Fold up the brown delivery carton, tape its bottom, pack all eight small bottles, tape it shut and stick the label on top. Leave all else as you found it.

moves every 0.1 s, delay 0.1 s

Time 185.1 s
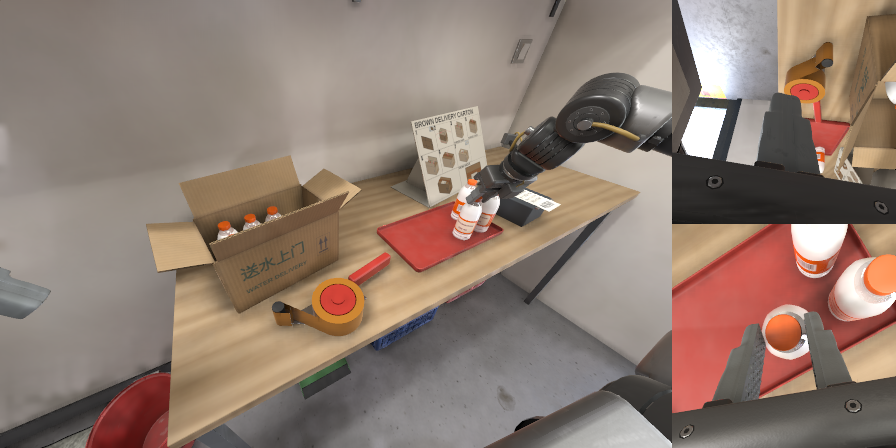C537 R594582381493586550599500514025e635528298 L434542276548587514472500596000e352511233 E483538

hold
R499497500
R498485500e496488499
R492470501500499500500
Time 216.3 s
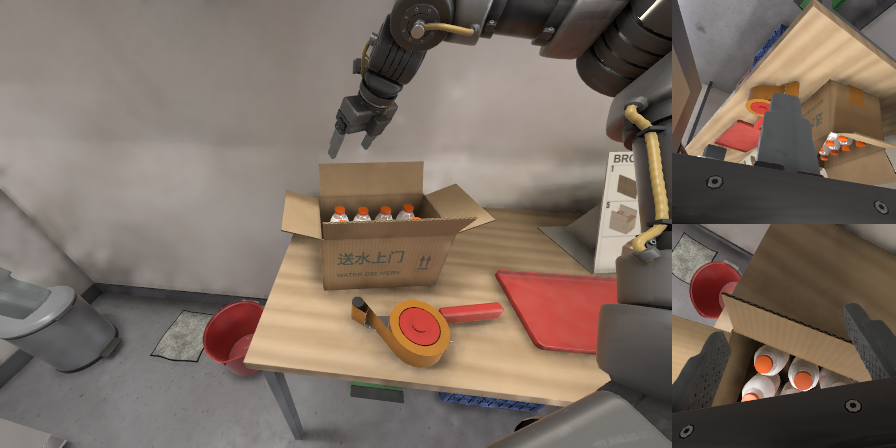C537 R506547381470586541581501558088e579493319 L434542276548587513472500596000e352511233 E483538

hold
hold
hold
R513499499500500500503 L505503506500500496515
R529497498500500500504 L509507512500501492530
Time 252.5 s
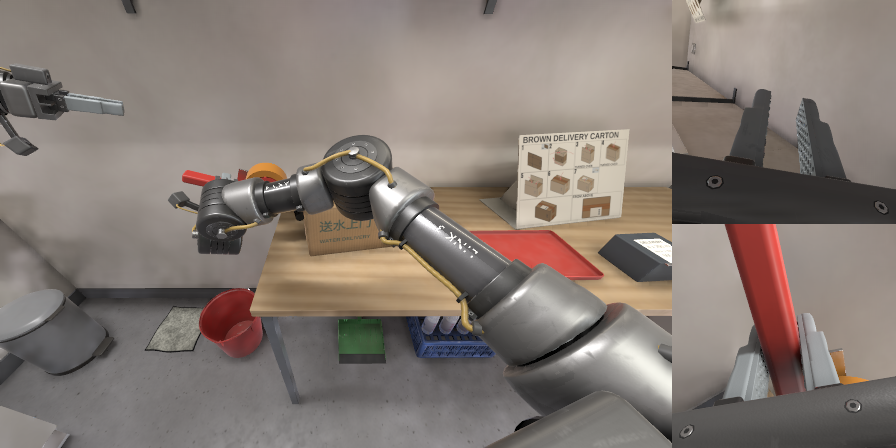C537 R429564384471494595543410507022e511537328 L393523373580527554444500583022e369521272 E483538

R526467505497500521500
R528469506497500520500
R529472505497500520500
R530475504497500519500
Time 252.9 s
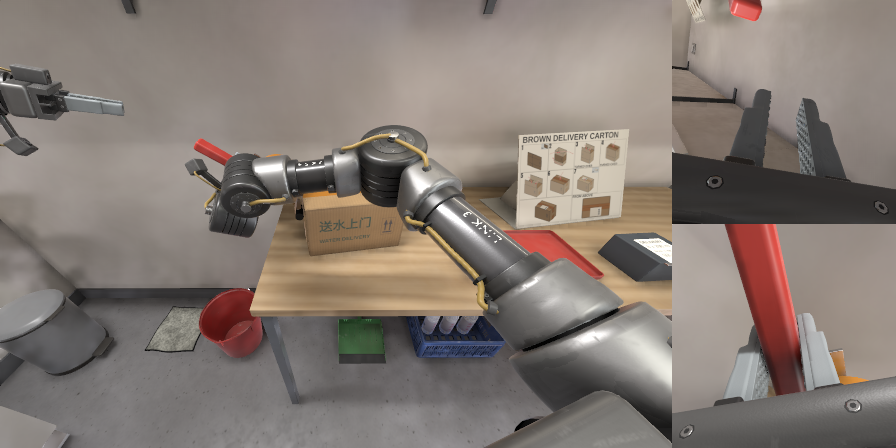C537 R440552386473491596568427512022e524536334 L393523373580527554444500583022e369521272 E483538

R530479504498500519500
R531481506498500519500
R532483506497501518500
R531486506498501514500
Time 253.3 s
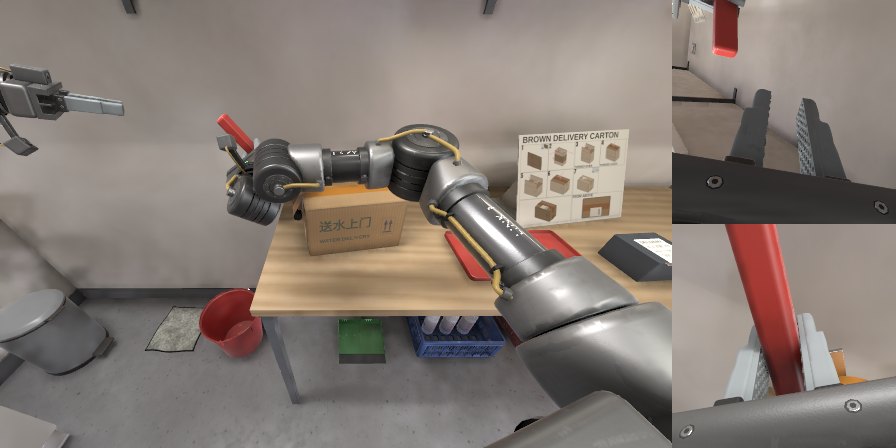C537 R451545388476487596585450515022e537537339 L393523373580527554444500583022e369521272 E483538

R525493505499501509500
R509497503
R490497500500501496500 L502500501
R474488497501501493500
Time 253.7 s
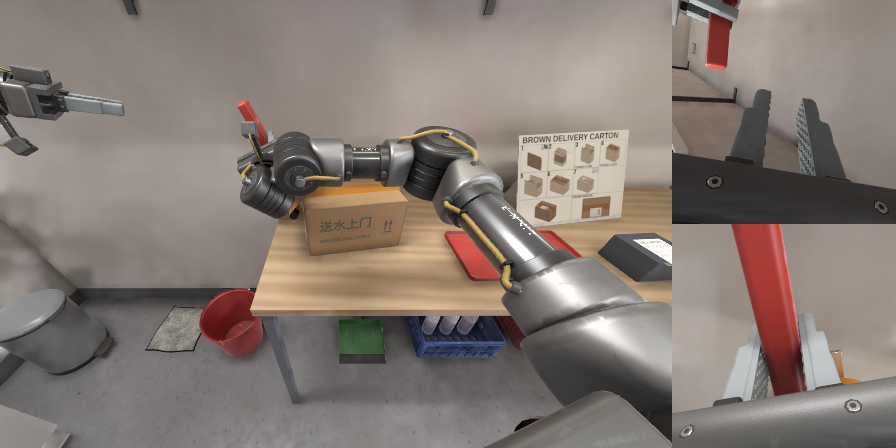C537 R454541388478487597589457514022e539538339 L393523373580527554444500583022e369521271 E483538

R466470494501500492500
R472456493501500493500
R490451495501500495500
R511456500501499497500 L501499499
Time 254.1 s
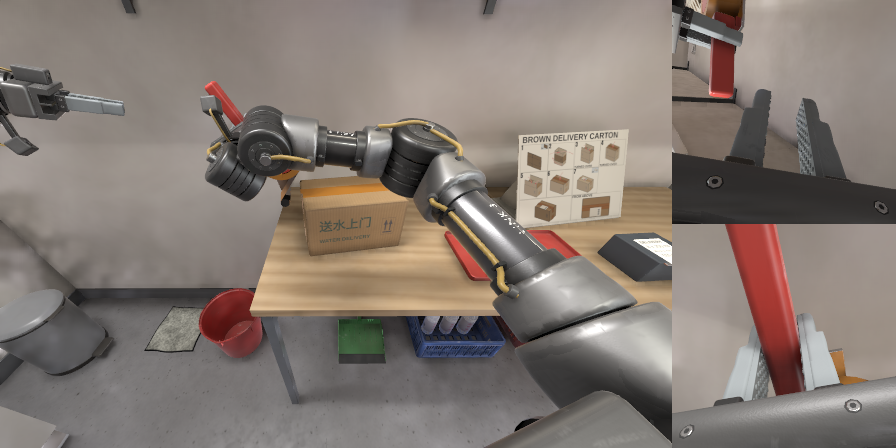C537 R445528387477488597586450514022e530533336 L393523373580527554444500583022e370521272 E483538

R531465505
R546477508
R558489510
R567496511
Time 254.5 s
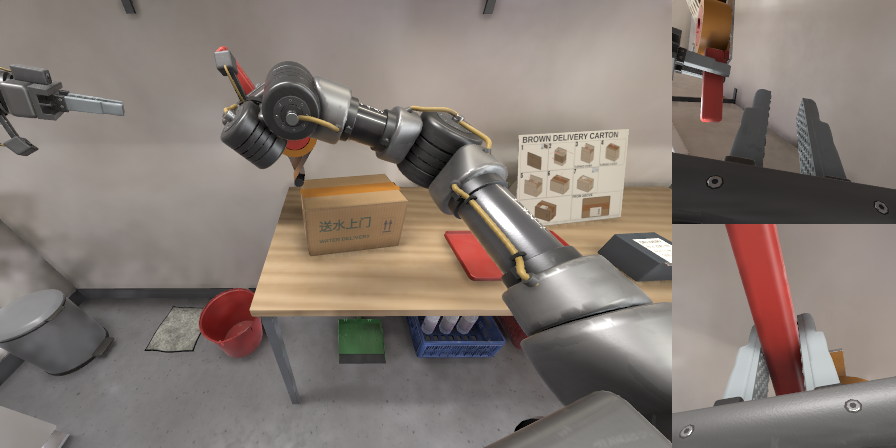C537 R461518389476488596585450515022e544532339 L393523373580527554444500583022e369521272 E483538

R574498513500501501500
R577497513500501502500
R580496514500500503500e582503495
R583496514500500504500e592496483
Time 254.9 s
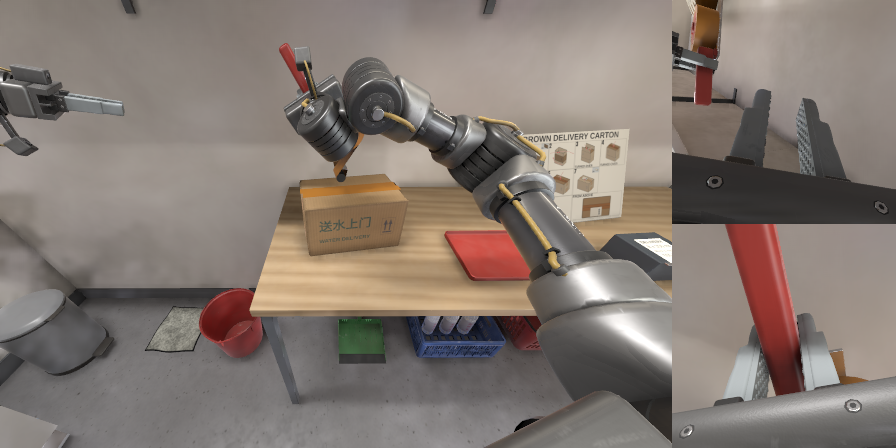C537 R491517395477487597587453514022e573537340 L393523373580527554444500583022e369521272 E483538

R586495514499500506500
R592494515498500510500
R600493516497500514500
R606493517497500517500
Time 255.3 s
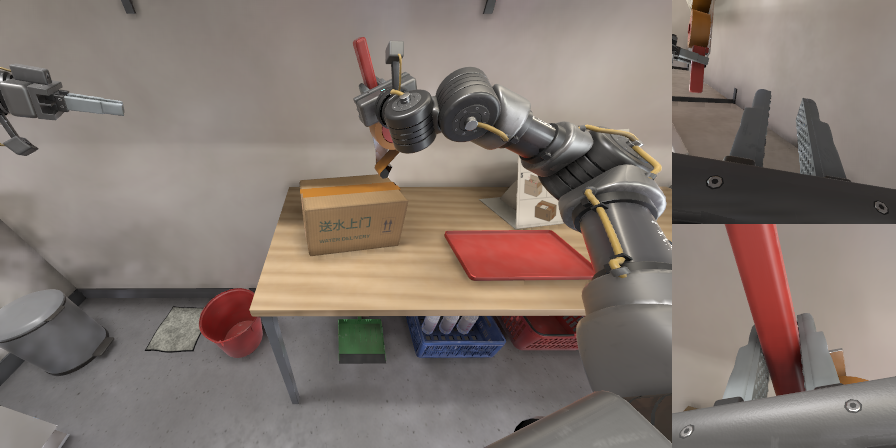C537 R528515401479487597593466515022e609539327 L393523373580527554444500583022e369521272 E483538

R609494518497500519500
R591496514498500516500e553516452
R549497506
R514498501
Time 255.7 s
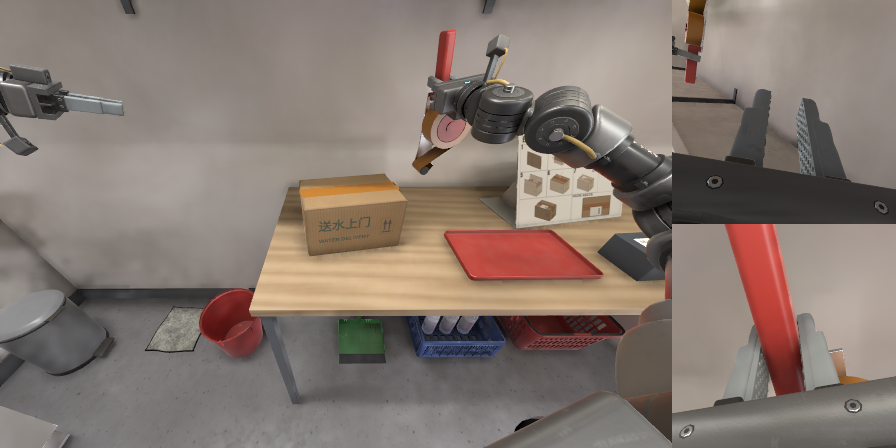C537 R562514406482486597598487517022e630545309 L393522373580527554444500583022e368521272 E483538

hold
hold
hold
hold
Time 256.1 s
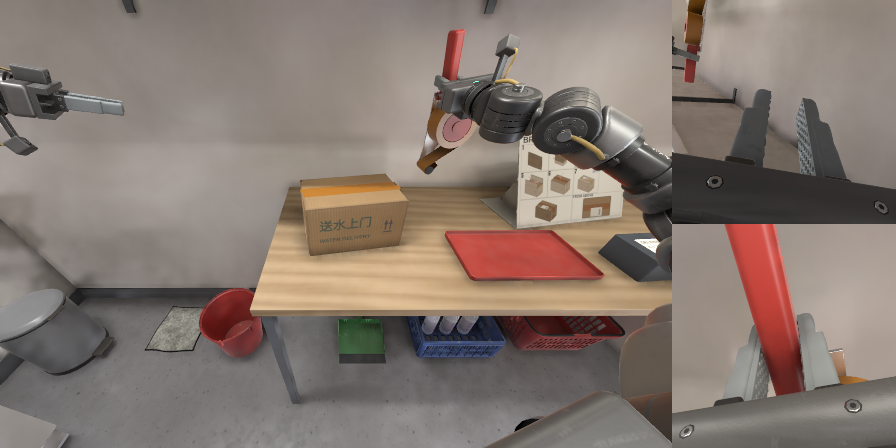C537 R562514406482486597598487516022e631545309 L393523373580527554444500583022e369521272 E483538

R501499499
R500499499
hold
hold
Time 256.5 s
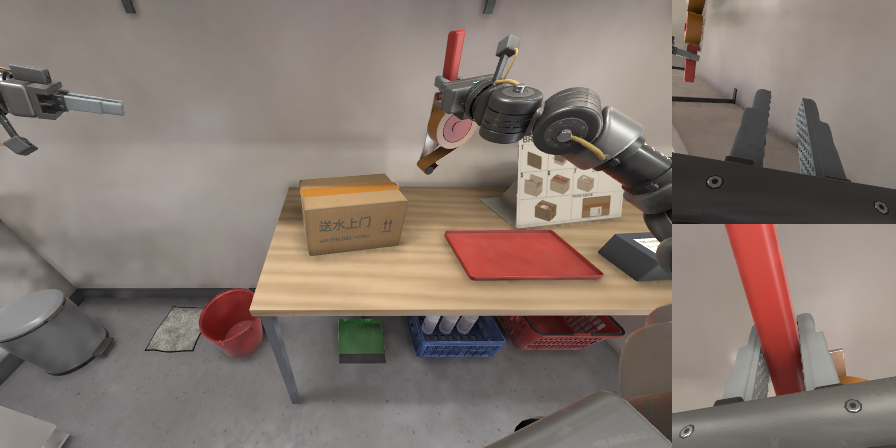C537 R562514406482486597598487516022e631545309 L393523373580527554444500583022e369521272 E483538

R501498499501500499500
R500498499
R499499500500500500500 L500500499500500500504
R498500505496499504500 L502503496504500504500
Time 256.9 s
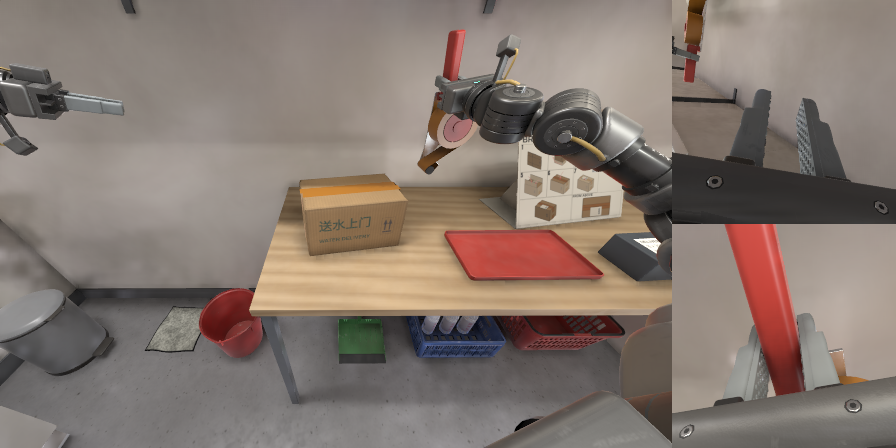C537 R562514406482486597598487516022e631546309 L393523373580527554444499583022e369521272 E483538

R497501511492499509500 L506507491510500509508
R495503518486499515500 L510511484517501516500
R493506522482499520500 L514514479522502521504
R492510523479500523500 L515516477524502525500
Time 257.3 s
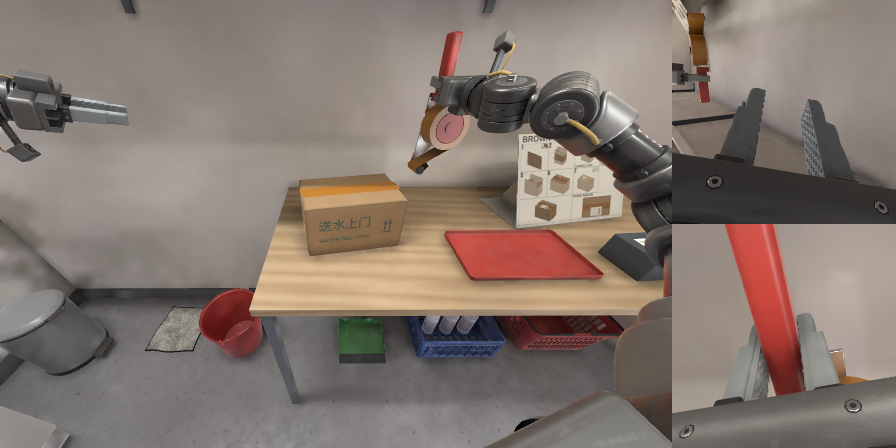C537 R561516413481499598598509519022e625542314 L397527368575531559448472581034e360523261 E483538

R493513521478501524500 L517517476524503526504
R494516516478503525500 L518517476523503527500
R494518512479505524500 L517517477522504527500
R494520508479507524500e478487514 L517517477521504528500
